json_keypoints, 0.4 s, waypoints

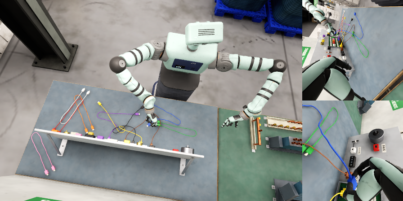R 510 -182 152, 41 -29 -87, 58 82 0, 7, tips 15 26 90, 15 53 91, 6 38 52. L 435 368 172, 50 8 -86, -17 99 0, 61, tips 13 11 103, 13 -89 104, 6 -36 62. Base. Camera 767 -200 1290, -36 0 -93, -15 99 6
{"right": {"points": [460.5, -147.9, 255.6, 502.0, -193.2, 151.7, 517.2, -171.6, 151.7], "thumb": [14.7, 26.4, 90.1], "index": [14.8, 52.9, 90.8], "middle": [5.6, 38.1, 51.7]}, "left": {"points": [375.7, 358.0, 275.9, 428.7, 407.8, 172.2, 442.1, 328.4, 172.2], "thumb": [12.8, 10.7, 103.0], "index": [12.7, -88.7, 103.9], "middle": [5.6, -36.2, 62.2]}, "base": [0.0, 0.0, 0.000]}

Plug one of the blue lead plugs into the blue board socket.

{"right": {"points": [460.4, -147.0, 255.6, 503.7, -190.0, 151.7, 515.2, -173.6, 151.7], "thumb": [15.6, 35.9, 85.4], "index": [16.1, 44.0, 86.0], "middle": [5.6, 38.2, 52.7]}, "left": {"points": [374.9, 359.4, 275.9, 427.9, 409.0, 172.2, 441.3, 329.8, 172.3], "thumb": [13.1, 10.3, 102.8], "index": [12.0, -88.4, 103.9], "middle": [5.6, -36.2, 61.8]}, "base": [1.0, -49.6, 0.000]}
